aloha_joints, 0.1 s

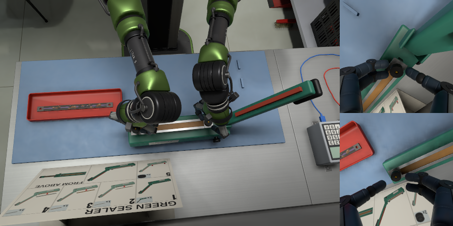R joints -13 40 51 -35 -111 -65, 658 -144 982, 0 0 -100, 33 94 0, 36, tips 0 -28 129, 12 25 130, -12 25 130. L joints -18 25 71 -30 -70 -128, 654 91 948, -1 -1 -100, 86 51 -2, 31, tips 0 26 128, 12 -22 130, -12 -22 130. Torso joints 757. Base. Camera 877 -110 1756, -31 9 -95, 10 99 6
[-0.308, 0.438, 1.239, -0.519, -1.222, -2.234, 0.24, 0.000, 0.026, 0.128, 0.012, -0.022, 0.130, -0.012, -0.022, 0.130, -0.234, 0.704, 0.890, -0.616, -1.945, -1.127, 0.28, 0.000, -0.028, 0.129, 0.012, 0.025, 0.130, -0.012, 0.025, 0.130, 0.757, 0.000, 0.000, 0.000]

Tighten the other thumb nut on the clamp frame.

[-0.342, 0.563, 1.039, -0.686, -1.529, -1.660, 0.25, 0.000, 0.024, 0.129, 0.012, -0.023, 0.131, -0.012, -0.024, 0.131, -0.234, 0.564, 1.222, -0.704, -1.985, -1.410, 0.32, 0.000, -0.030, 0.129, 0.012, 0.028, 0.130, -0.012, 0.029, 0.130, 0.757, 0.000, 0.000, 0.000]
